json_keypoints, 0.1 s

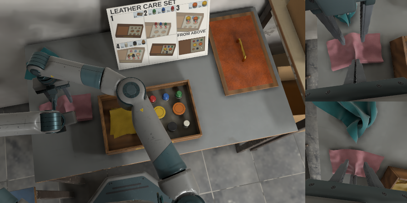R 579 181 53, -23 -2 -97, 9 -100 0, 55. L 496 175 39, 26 2 -96, 9 -100 0, 3. Base. Camera 145 -124 1264, 29 -6 -95, -17 -99 1
{"right": {"points": [606.8, 184.1, 169.9, 576.0, 218.8, 53.1, 582.7, 144.1, 53.1]}, "left": {"points": [465.0, 171.9, 154.3, 497.5, 162.9, 38.5, 495.5, 186.3, 38.5]}, "base": [0.0, 0.0, 0.000]}

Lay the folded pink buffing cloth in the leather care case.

{"right": {"points": [607.0, 184.2, 169.6, 576.2, 218.9, 52.8, 582.8, 144.3, 52.9]}, "left": {"points": [465.3, 172.0, 156.8, 497.5, 164.0, 41.0, 495.7, 185.3, 41.0]}, "base": [0.1, 0.1, 0.000]}
